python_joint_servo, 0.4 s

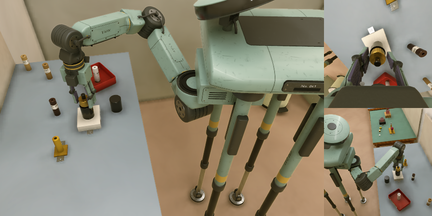R joints 63 118 -66 109 -56 100 156, 622 10 110, 0 0 -100, 98 -17 0, 48. Torso joints 552. Base. Camera 318 709 767, 2 -71 -70, -100 -3 0
arm.servo_j([1.092, 2.053, -1.160, 1.901, -0.974, 1.754, 2.715])
arm.gripper.move(0.048)
torso.move(0.552)
base.move(0.000, 0.000, 0.000)

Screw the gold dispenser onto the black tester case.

arm.servo_j([1.023, 1.919, -1.084, 1.902, -1.060, 1.880, 2.033])
